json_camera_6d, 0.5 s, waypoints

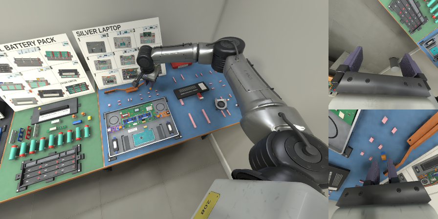R -83 -148 706, -1 48 88, -93 -32 17, 22. L -531 244 184, 0 47 88, 67 -66 35, 94. Base. Head -48 62. Camera 611, 0 -47 -88
{"right": {"position": [-0.083, -0.148, 0.706], "rotation": [-0.361, 0.819, -0.447, -0.933, -0.321, 0.166], "gripper": 0.022}, "left": {"position": [-0.531, 0.244, 0.184], "rotation": [-0.743, -0.590, 0.314, 0.669, -0.657, 0.349], "gripper": 0.094}, "base": [0.000, 0.000, 0.000], "head": [-0.838, 1.081]}

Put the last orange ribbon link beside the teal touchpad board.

{"right": {"position": [-0.083, -0.129, 0.744], "rotation": [-0.355, 0.822, -0.446, -0.935, -0.315, 0.163], "gripper": 0.022}, "left": {"position": [-0.531, 0.244, 0.184], "rotation": [-0.743, -0.590, 0.314, 0.669, -0.656, 0.349], "gripper": 0.094}, "base": [0.000, 0.000, 0.000], "head": [-0.837, 1.081]}
